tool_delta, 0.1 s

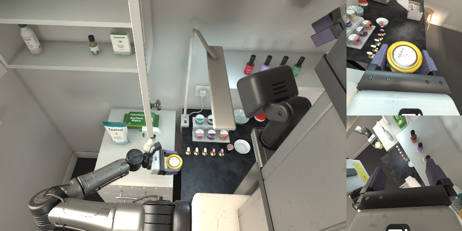R 461 375 624, -62 76 20, 44 12 89, 94. L 17 869 414, 96 26 6, 7 0 -100, 71. Camera 1059, 1 79 61, 100 -1 0

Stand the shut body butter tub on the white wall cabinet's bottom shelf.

R500500500 L494500447502500499491
